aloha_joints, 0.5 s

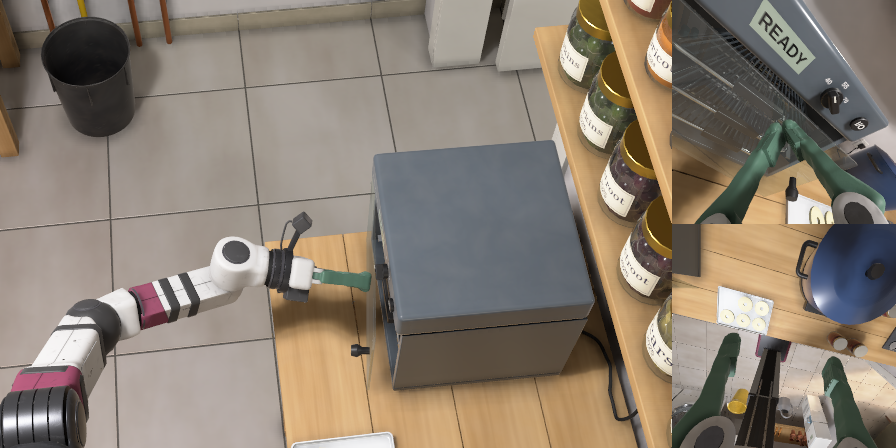R joints 109 4 7 -157 110 -158, 540 22 419, 0 0 -100, 0 -100 0, 100. L joints 1 49 65 -38 27 -38, 523 497 199, 96 -15 -23, 11 -54 84, 0. Torso joints 896. Camera 342 -307 1788, 8 50 -86, 99 -13 2
[0.026, 0.864, 1.131, -0.665, 0.477, -0.662, 0.00, 1.908, 0.067, 0.118, -2.748, 1.921, -2.763, 1.00, 0.896]

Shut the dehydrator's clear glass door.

[0.116, 0.783, 1.080, -0.692, 0.449, -0.681, 0.00, 1.908, 0.067, 0.118, -2.748, 1.920, -2.763, 1.00, 0.896]
